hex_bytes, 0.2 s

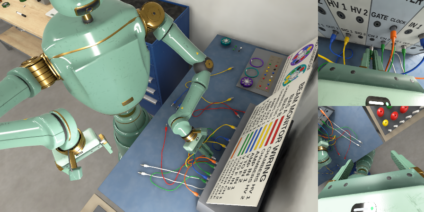R -272 587 216, 0 100 0, -83 0 -55, 110. L 123 917 344, 61 66 -43, -58 1 -81, 10. Base. Camera 993, -9 82 56, 99 11 0

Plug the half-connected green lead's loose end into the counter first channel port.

8008008008008008000007D87FD83D8107FF7FAFFF800800800
